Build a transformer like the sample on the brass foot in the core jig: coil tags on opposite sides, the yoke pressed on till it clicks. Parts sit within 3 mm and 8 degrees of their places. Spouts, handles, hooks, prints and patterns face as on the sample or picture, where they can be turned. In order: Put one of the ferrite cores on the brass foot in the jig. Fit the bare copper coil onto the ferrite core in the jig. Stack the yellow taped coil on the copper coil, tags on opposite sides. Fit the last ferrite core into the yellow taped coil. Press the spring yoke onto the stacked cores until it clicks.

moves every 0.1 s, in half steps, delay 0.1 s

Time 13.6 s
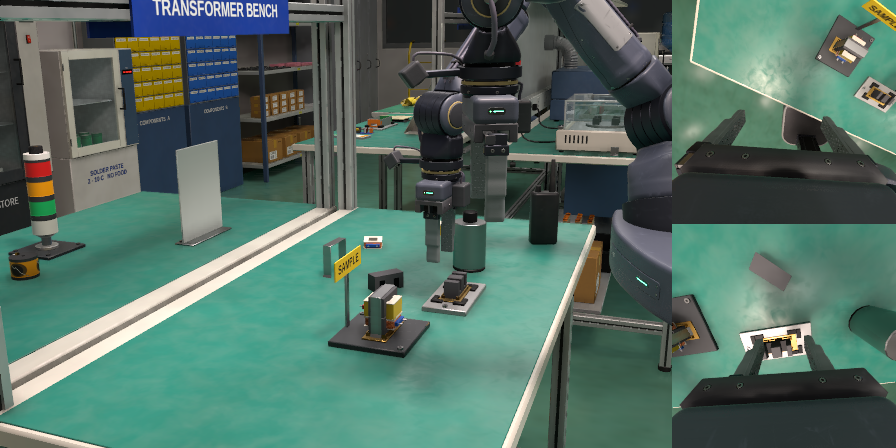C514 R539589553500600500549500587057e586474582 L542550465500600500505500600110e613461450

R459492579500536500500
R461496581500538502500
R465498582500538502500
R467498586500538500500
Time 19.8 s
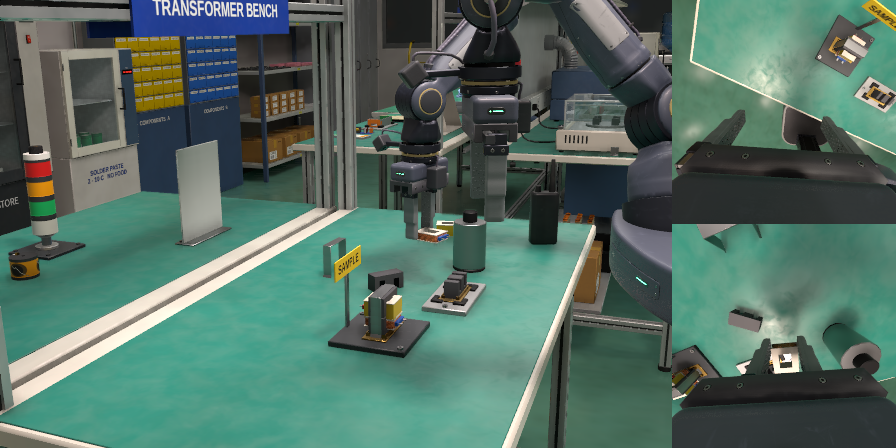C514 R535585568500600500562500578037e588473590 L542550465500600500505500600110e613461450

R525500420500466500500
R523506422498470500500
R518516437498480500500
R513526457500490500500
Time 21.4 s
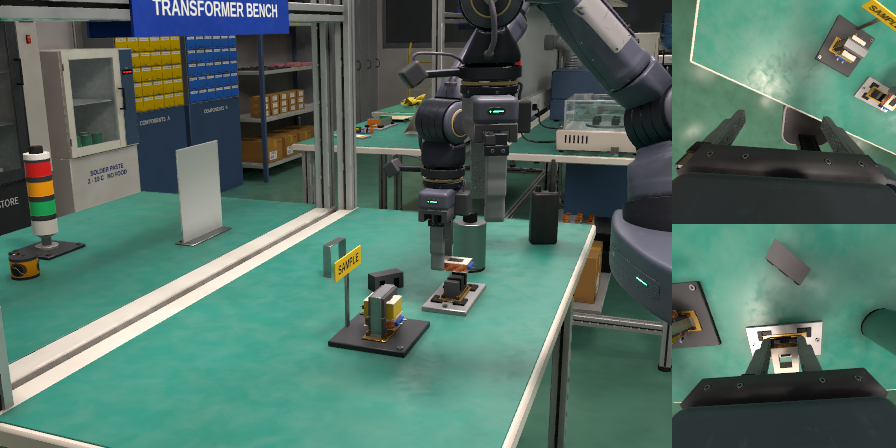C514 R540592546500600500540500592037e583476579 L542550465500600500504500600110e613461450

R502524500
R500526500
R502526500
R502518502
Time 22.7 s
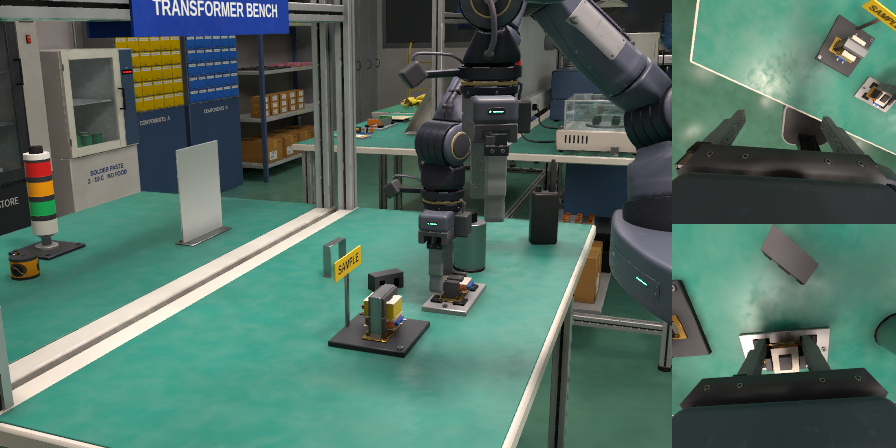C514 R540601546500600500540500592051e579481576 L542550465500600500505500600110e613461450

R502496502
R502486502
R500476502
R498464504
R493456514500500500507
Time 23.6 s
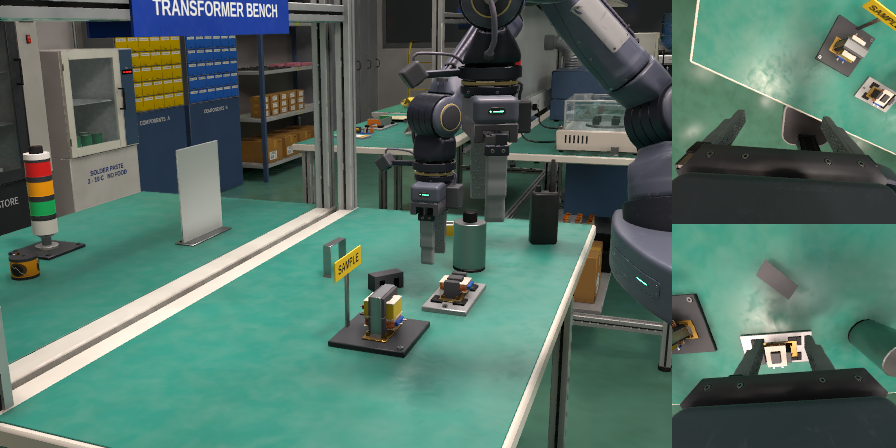C514 R537590554500600500539500592058e584476584 L542550465500600500505500600110e613461450

R494488605500492500500
R504492602500492500500
R512494603500492500500
R518496601500494500500
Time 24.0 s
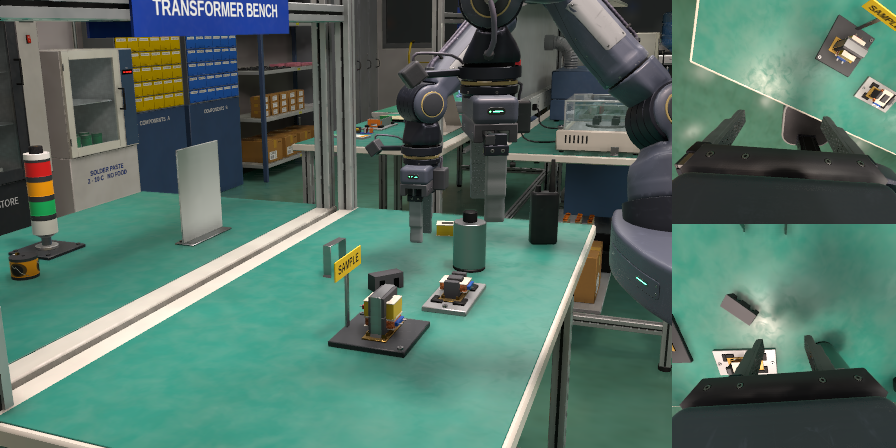C514 R535587576500600500534500594058e589475597 L542550465500600500505500600110e613461450

R524498601502494500500e531498554
R528498600502494500500
R530498598500492500500
R534500598500492500500
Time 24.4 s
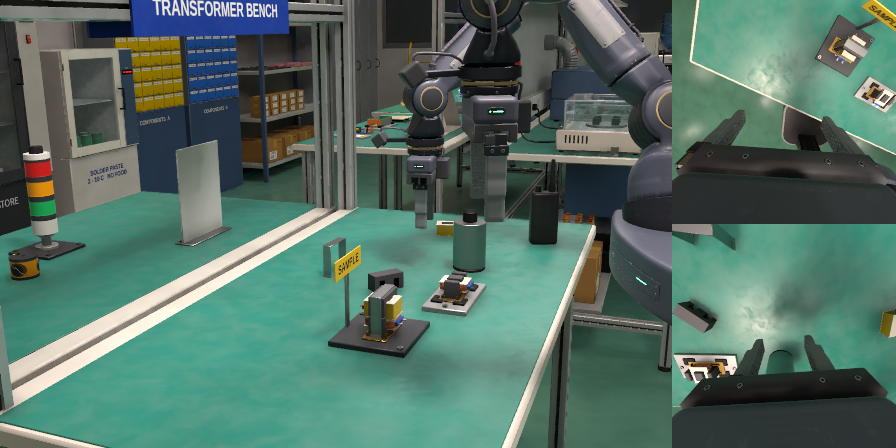C514 R540587598500600500529500596058e596474608 L542550465500600500505500600110e613461450

R536502596500494500500
R538502596500494500500
R540504596500494500500
R540508594502494500500
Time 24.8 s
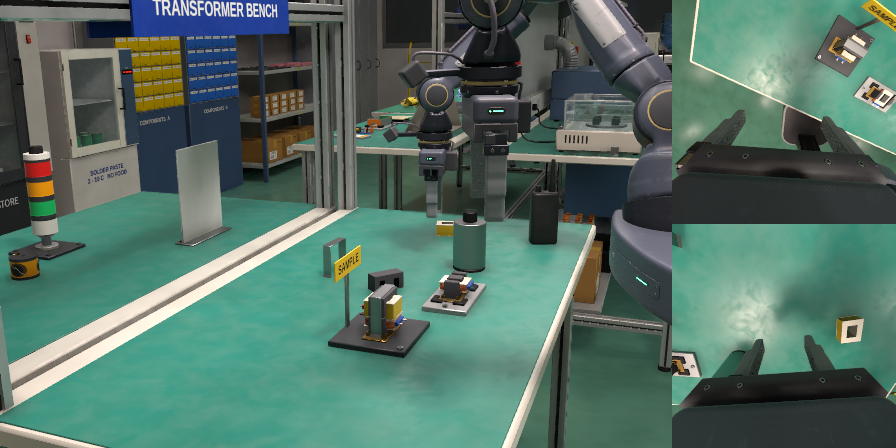C514 R547587620500600499524500597058e603474617 L542550465500600500504500600110e613461450

R537512590502494500500
R533516586500494500500
R526524573500496500500
R517530549
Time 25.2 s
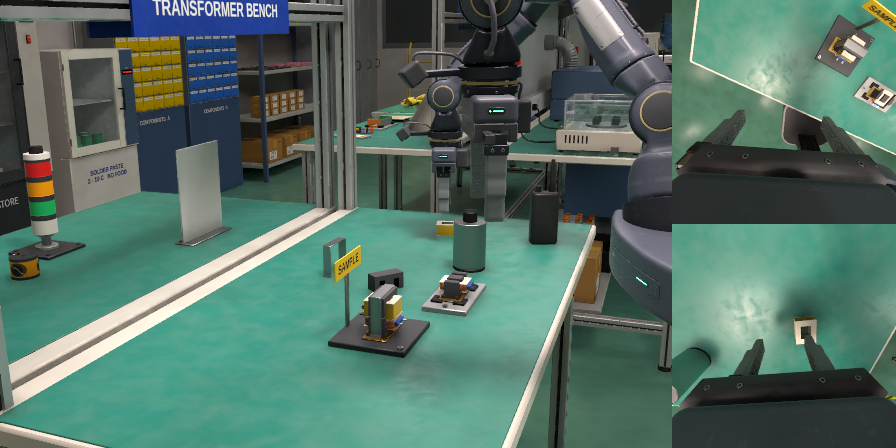C514 R555590640500600500519500598058e608476624 L542550465500600500505500600110e613461450

R510528525
R504520508
hold
R502502498
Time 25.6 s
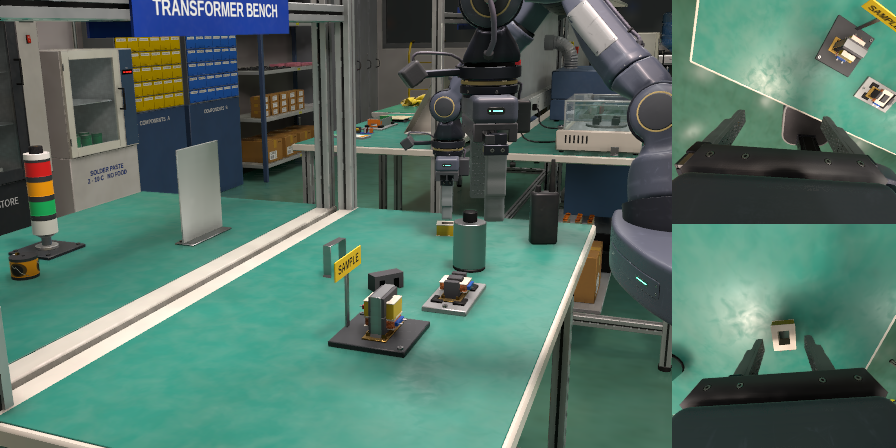C514 R557596647500600500518500598058e607479628 L542550465500600500505500600110e613461450

hold
hold
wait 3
R502506500500500500494
R502516500
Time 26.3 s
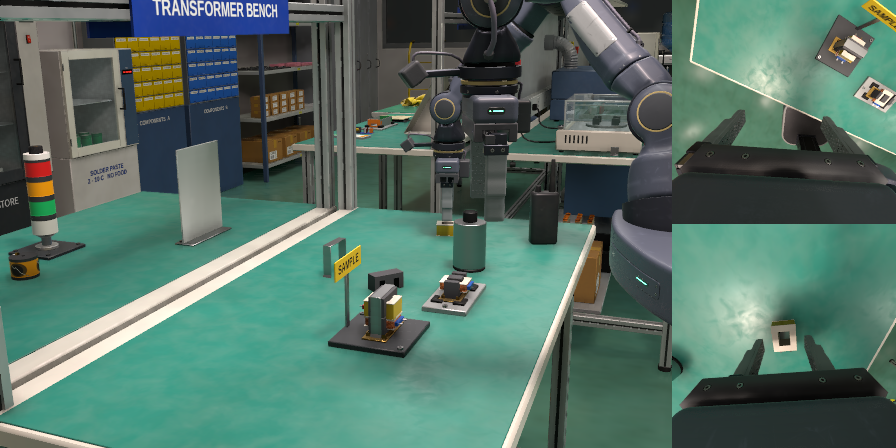C514 R558597647500600500518500598058e606480628 L542550465500600500505500600110e613461450

R502526500
R502528500
R502522500
R502514500
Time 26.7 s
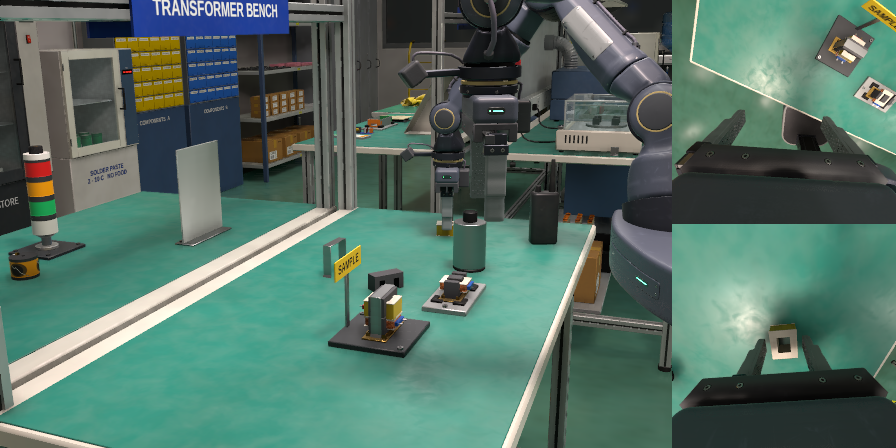C514 R558602647501600500518500598052e604482629 L542550465500600500505500600110e613461450

hold
R502500498
R500498498500500502480
hold
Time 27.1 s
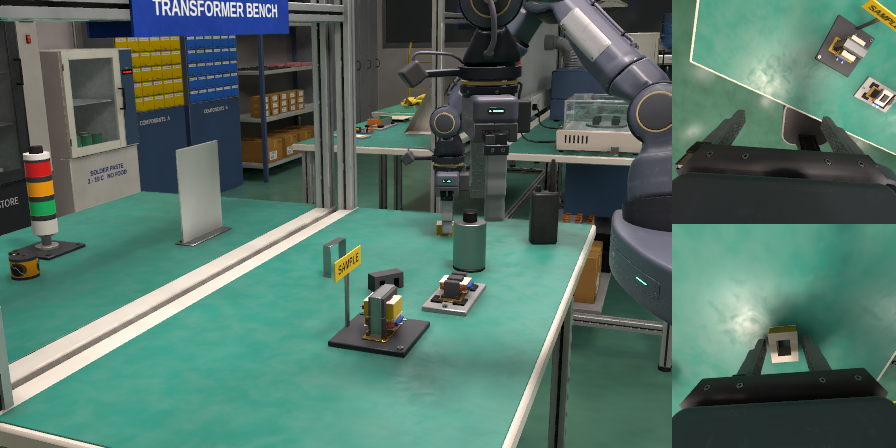C514 R558604647500600500518500598052e603484629 L542550465500600500505500600110e613461450

R502498500
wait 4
R502498500500500500492
hold
hold
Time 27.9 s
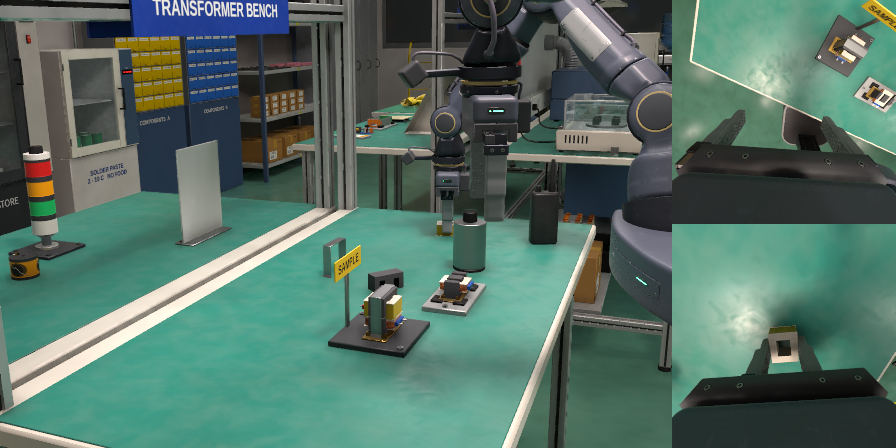C514 R558604647500600500518500598036e603483630 L542550465500600500505500600110e613461450

R500498498500500500504
R500496498
R502488498
R500474498500498500500
R491454489500492500500
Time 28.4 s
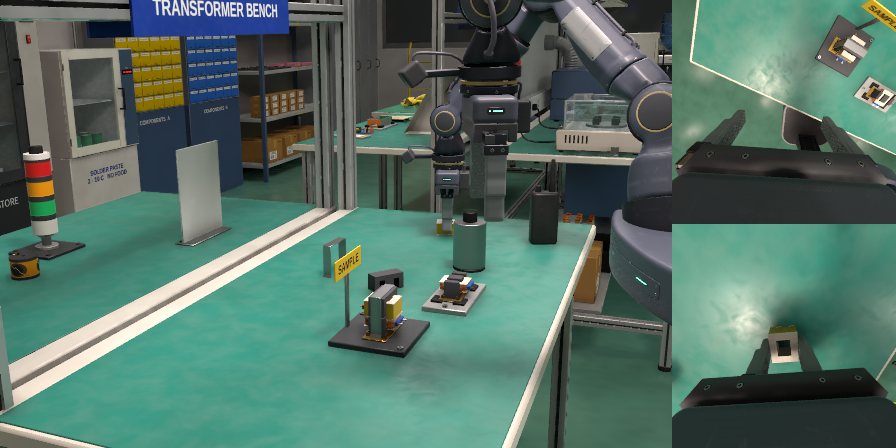C514 R558602647500600500518500598036e603483629 L542550465500600500505500600110e613461450

R483440477500486500500
R474444466500476500500
R469456458500468500500
R471470458500464500500
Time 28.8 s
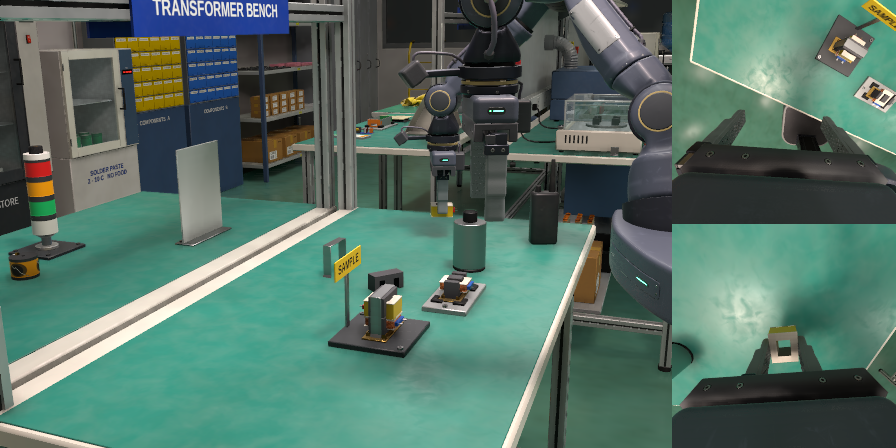C514 R553591641500600500504500600036e607478626 L542550465500600500504500600110e613461450

R478478461500464500500
R480482461500464500500
R480484461500464500500
R480486459500462500500
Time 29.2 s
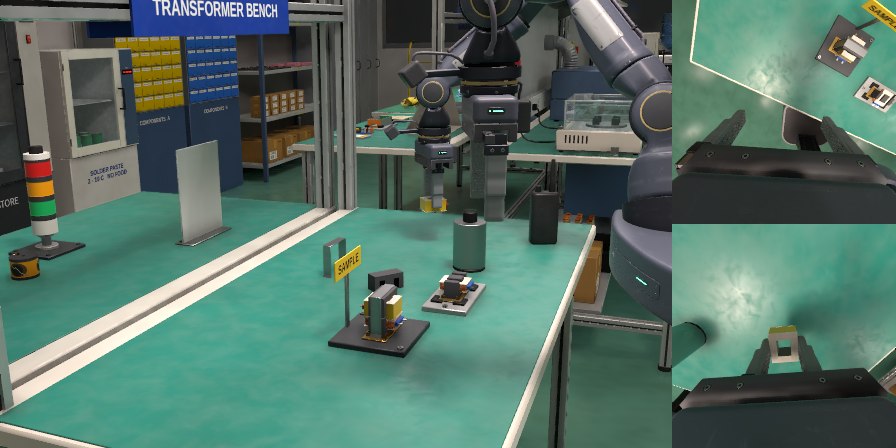C514 R547587633500600500477500597036e606476623 L542550465500600500505500600110e613461450

R482486461500462500500
R483486459500464500500
R485488459500464502500
R485490457500462502500
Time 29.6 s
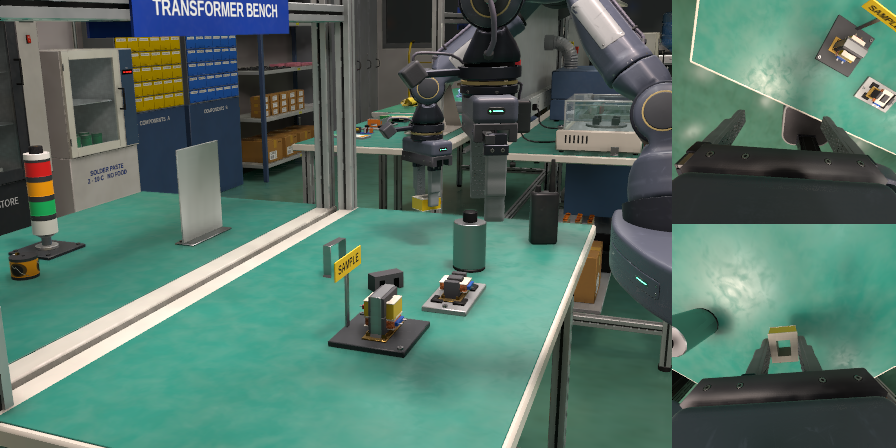C514 R543584624500600500451500587036e604476622 L542550465500600500505500600110e613461450

R485490455500462500500
R487490457500464500500
R489490457500464500500
R489490455500464500500
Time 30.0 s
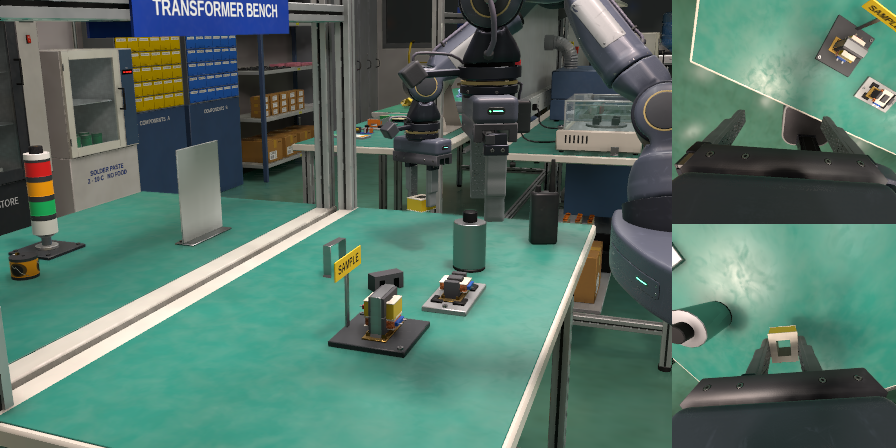C514 R540582615500600500428500570036e602476620 L542550465500600500505500600110e613461450

R489490455500464500500e490508501
R491490456498464500500e490506501
R493492458498464500500e490504495
R493492452500462500500e488504493
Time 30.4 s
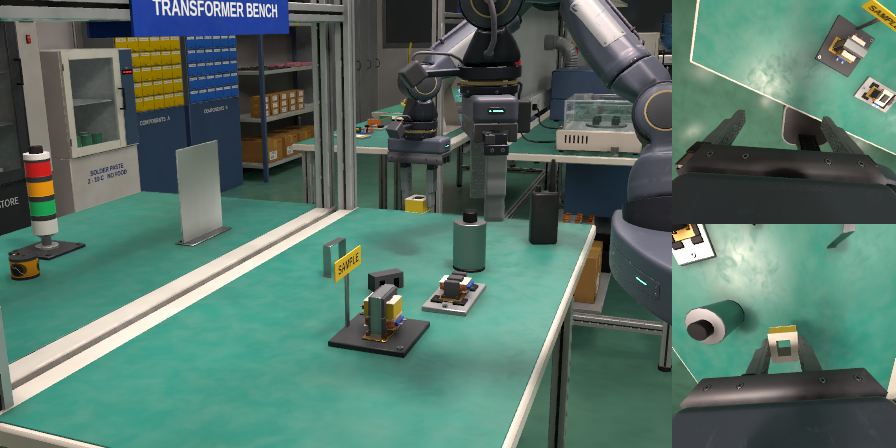C514 R537580605500600500412500547036e601477619 L542549465500600500505500600110e613461450

R495494454500464500500
R497492454500464500500
R497492456500464500500
R497492454500462500500
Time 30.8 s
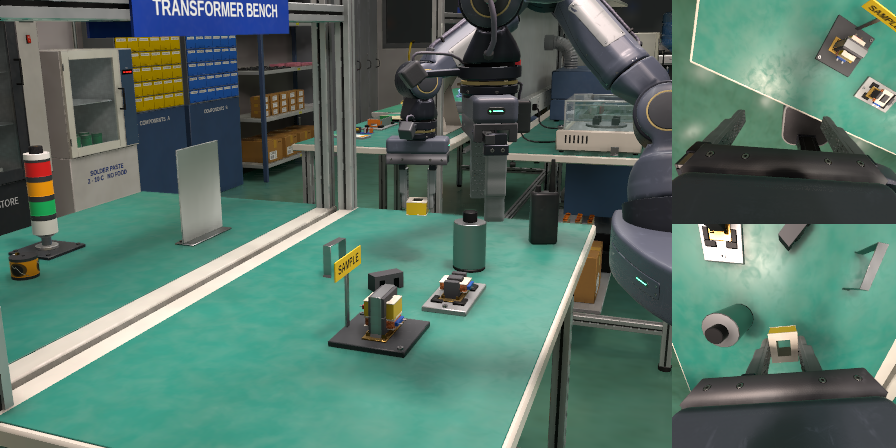C514 R536579595500600500402500521036e598477618 L542550465500600500505500600110e613461450

R499494454500464500500
R501496454500464500500
R501496454500464502500
R503494454498462502500
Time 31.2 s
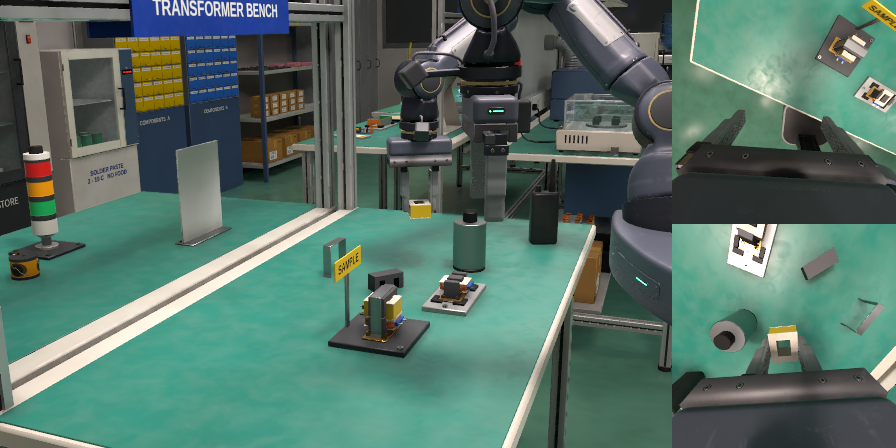C514 R535578585500600500400500493036e595478615 L542550465500600500505500600110e613461450

R505494454498462500500
R505496456500464500500
R505498454500464500500
R507498453500464500500
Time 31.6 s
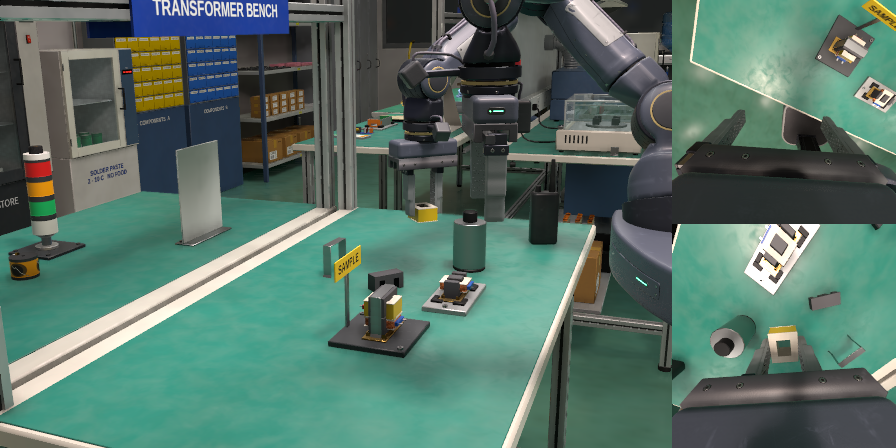C514 R536578575500600500406500465036e592479613 L542550465500600500505500600110e613461450

R509498455500464500500
R509498455500464500500
R511500455500464500500
R513502457500464500500
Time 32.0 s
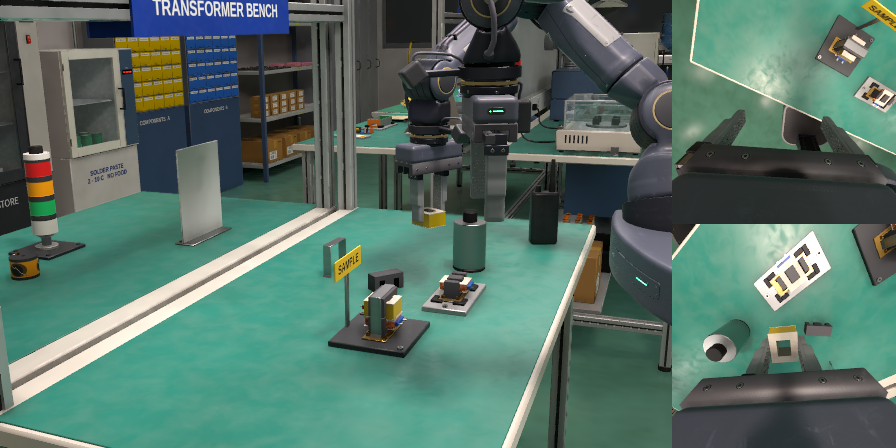C514 R538577565500600500420500440036e589480610 L542550465500600500505500600110e613461450

R513502455500464500500
R515504457500464500500
R517508455498462500500
R521514451498464500500
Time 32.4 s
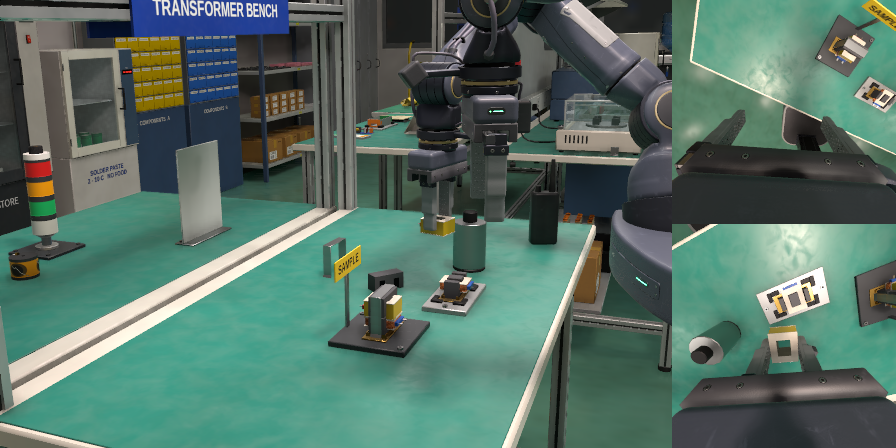C514 R540579555500600500439501420036e586482607 L542550465500600500505500600110e613461450

R525524446500466500500
R525538454500474502500
R520546469500482500500
R511536485e478524493
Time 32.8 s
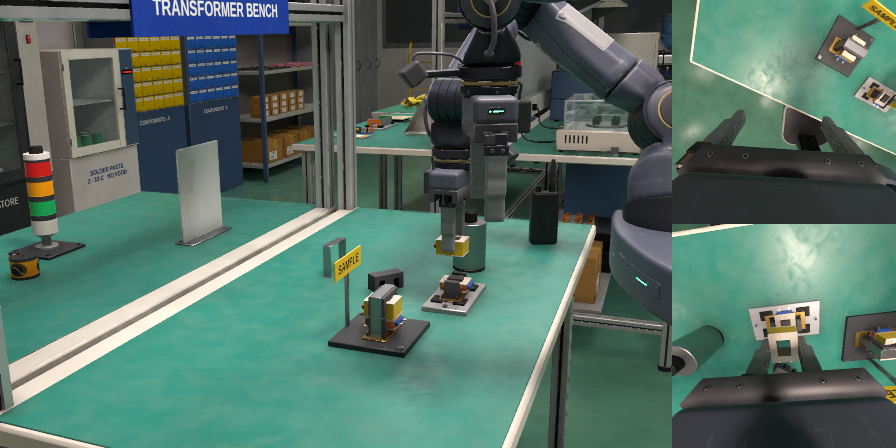C514 R545585545500600500459500409036e580485602 L542550465500600500504500600110e613461450

R504524496
R502512502
R502502502
hold
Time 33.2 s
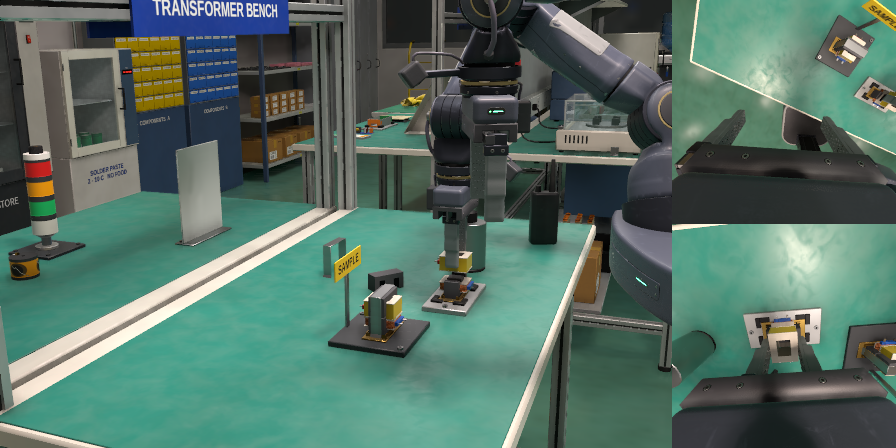C514 R546590544501600500461500408036e577489601 L542550465500600500505500600110e613461450

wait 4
R500504500
R500510502
R502516502
R502520500
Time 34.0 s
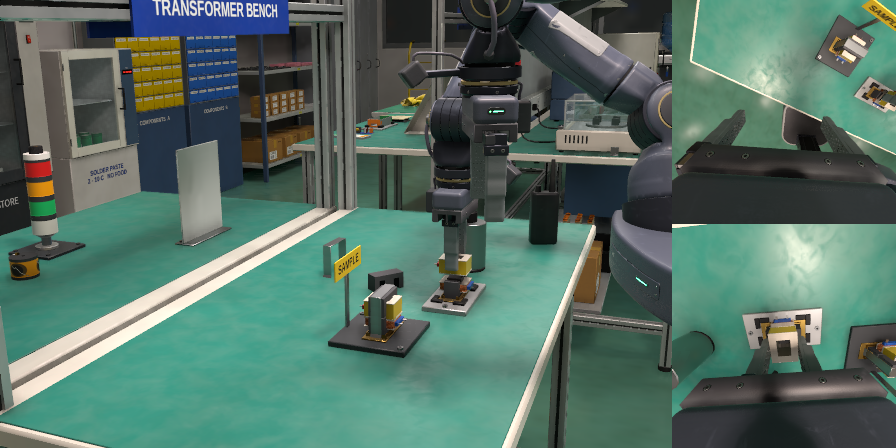C514 R546592544501600500461500408036e576489601 L542550465500600500505500600110e613461450

R502518500
R502510500
hold
hold
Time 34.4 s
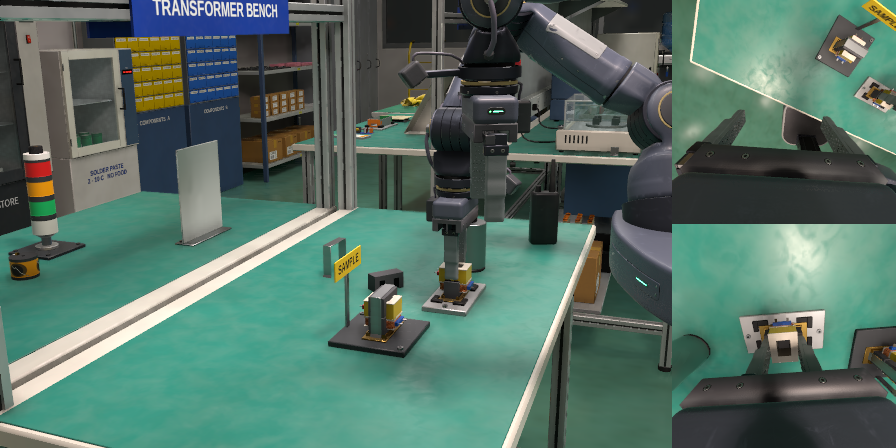C514 R546595544500600500461500408036e575491600 L542550465500600500505500600110e613461450

hold
R502500502500500500514
hold
hold
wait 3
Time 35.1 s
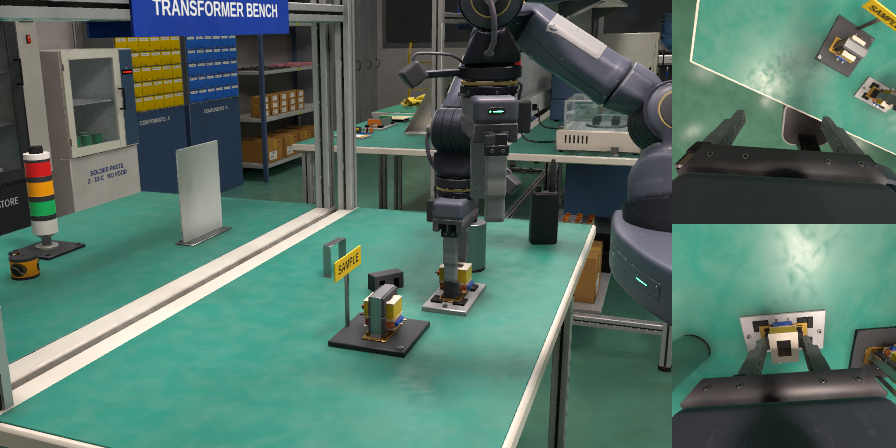C514 R546595544500600500461500408050e575491600 L542550465500600500505500600110e613461450

R500492500
R502480500
R498466502
R494450504500506500500
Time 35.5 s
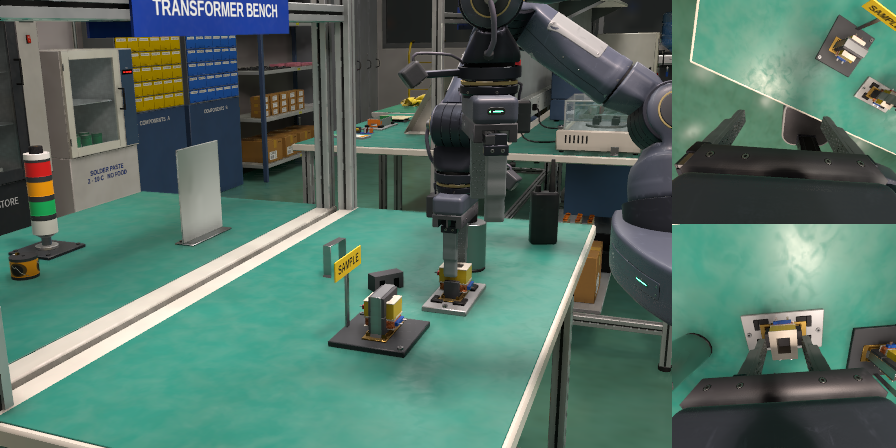C514 R546593544501600500461500408050e576490600 L542550465500600500505500600110e613461450

R481450511500516500526
R463464522500526500500
R452482531500534500500
R448494533500538502500
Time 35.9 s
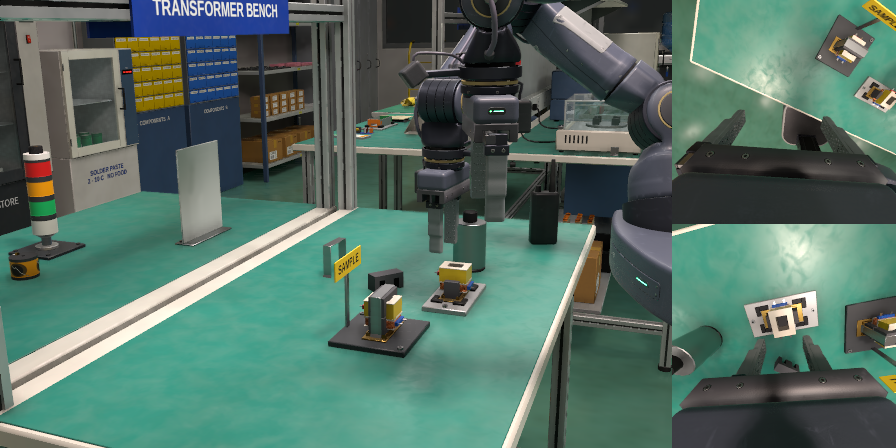C514 R540584547501600500448500415060e579486602 L542550465500600500505500600110e613461450

R448502533500538500500
R448508533500536500500
R448514531500536502500
R450518531500536502500
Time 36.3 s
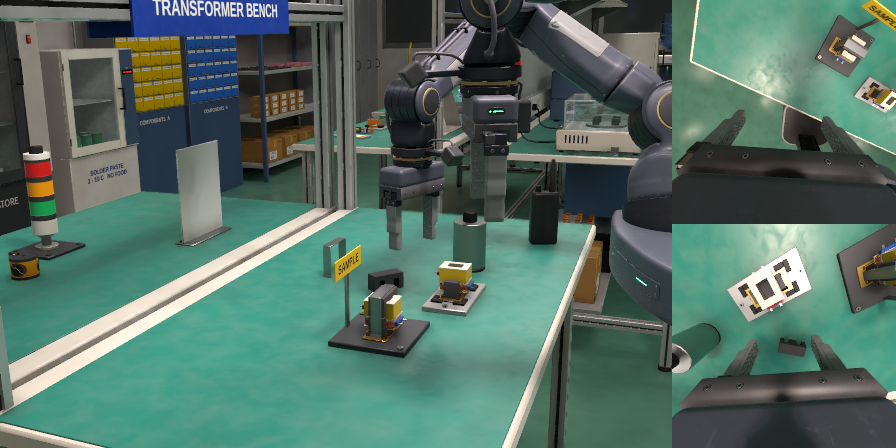C514 R528585554500600500426500433076e577489603 L542550465500600500505500600110e613461450

R458528527500534500500
R467540522500530500500
R479540513500522502500
R492528506
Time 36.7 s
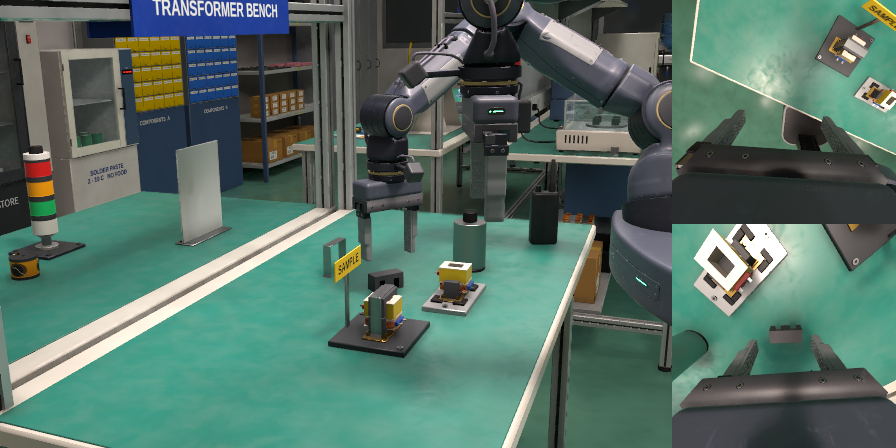C514 R519592559501600500412500452076e573494602 L542550465500600500505500600110e613461450

R500516502
R502508500500500500500
hold
R502498500
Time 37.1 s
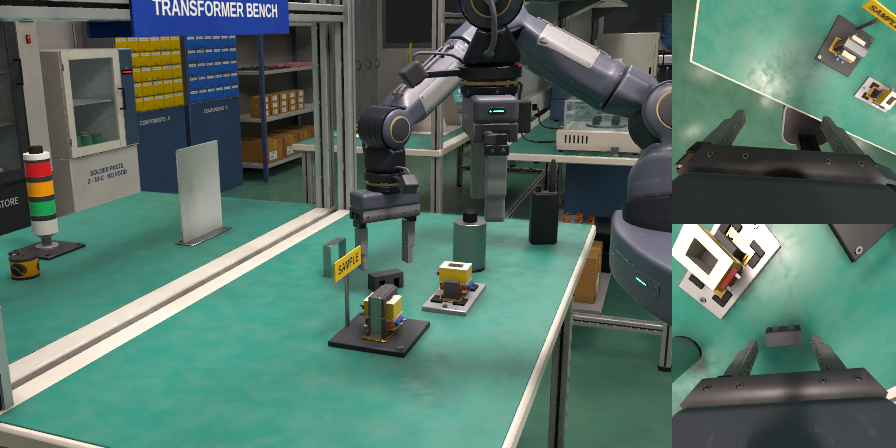C514 R518596560500600500411500455076e572497601 L542550465500600500505500600110e613461450

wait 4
R502506500500500500494
R502516500
R502528502
R502534502
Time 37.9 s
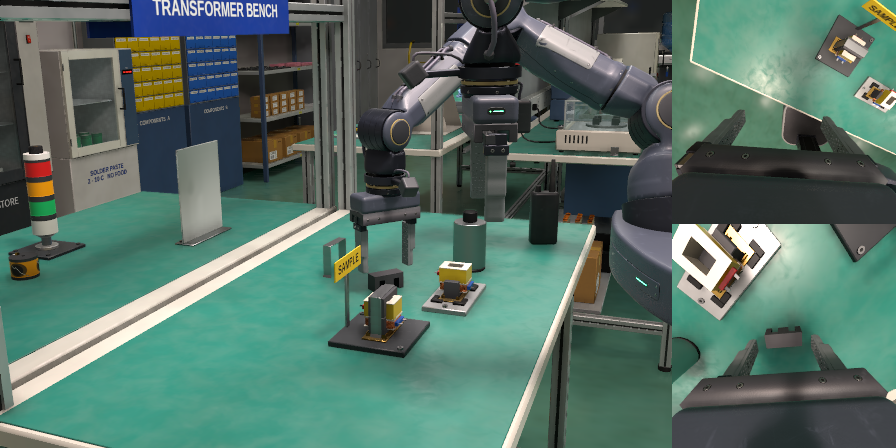C514 R518597559500600500411500454076e571498601 L542550465500600500505500600110e613461450

R502528500
R502516500
hold
hold
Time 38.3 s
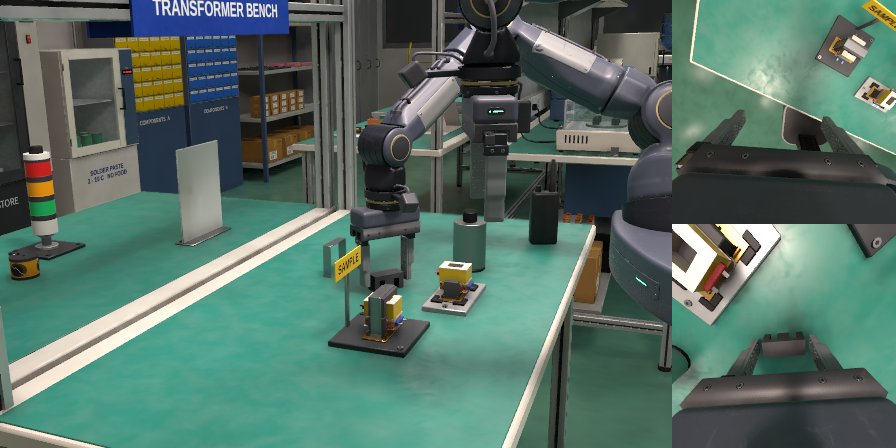C514 R519603560500600500411500454070e569501601 L542550465500600500505500600110e613461450

R502498502500500500479
hold
hold
hold
hold
